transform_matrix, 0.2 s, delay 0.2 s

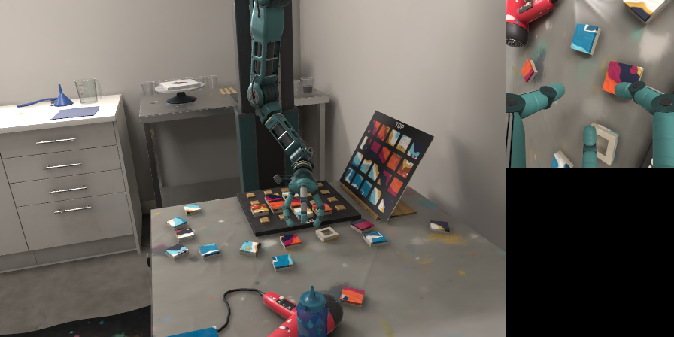R 371 2 76, 62 -18 -76, -74 20 -64, 71, tips 0 -44 152, 38 22 152, -38 22 152. Base. Camera 1457 -317 705, -92 15 -37, 18 98 -6
matrix: -0.268 -0.739 0.619 0.371 -0.963 0.196 -0.183 0.002 0.013 -0.645 -0.764 0.076; gripper: 0.071; thumb: 0.000 -0.044 0.152; index: 0.038 0.022 0.152; middle: -0.038 0.022 0.152
base: 0.000 0.000 0.000

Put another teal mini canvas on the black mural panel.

matrix: 0.154 -0.699 0.699 0.354 -0.988 -0.107 0.110 0.074 -0.002 -0.707 -0.707 0.077; gripper: 0.072; index: 0.039 0.022 0.152; middle: -0.037 0.022 0.152
